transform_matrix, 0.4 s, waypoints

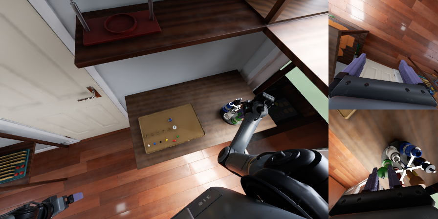R 199 -640 180, 0 0 -100, 78 -63 0, 27. L 301 437 252, 0 0 -100, 0 100 0, 94. Base. Head -31 66. Camera 211 -31 943, 35 -22 -91, -52 -85 0
right matrix: 0.630 0.776 0.001 0.199 0.776 -0.630 0.003 -0.640 0.003 -0.001 -1.000 0.180; gripper: 0.027
left matrix: -1.000 0.001 0.000 0.301 0.001 1.000 -0.001 0.437 0.000 -0.001 -1.000 0.252; gripper: 0.094
base: 0.000 0.000 0.000
head: -0.548 1.144

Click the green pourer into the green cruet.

right matrix: 0.667 0.745 -0.001 0.183 0.745 -0.667 0.000 -0.681 -0.001 -0.001 -1.000 0.166; gripper: 0.000
left matrix: -1.000 0.001 0.000 0.301 0.001 1.000 0.000 0.438 0.000 0.000 -1.000 0.252
head: -0.546 1.144
